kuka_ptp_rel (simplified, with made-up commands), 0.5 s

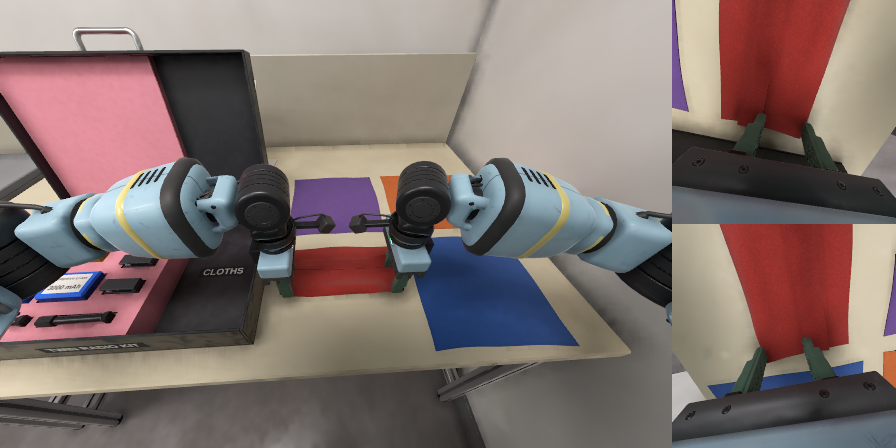R joints 113 34 -83 110 84 -93 -17, 471 -119 21, 0 1 -100, 100 6 0, 50. L joints 114 30 -85 111 84 -93 -6, 460 97 23, 1 -1 -100, -100 -7 -1, 50. Torso joints 339. Base. Head 0 45. Camera 217 0 422, 71 0 -71, 0 -100 0

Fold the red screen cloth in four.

R: PTP_REL {A1 -0.58, A2 -0.02, A3 -0.35, A4 -0.12, A5 -0.69, A6 0.48, A7 -0.10}
L: PTP_REL {A1 -0.68, A2 -0.02, A3 -0.41, A4 -0.14, A5 -0.82, A6 0.51, A7 -0.12}
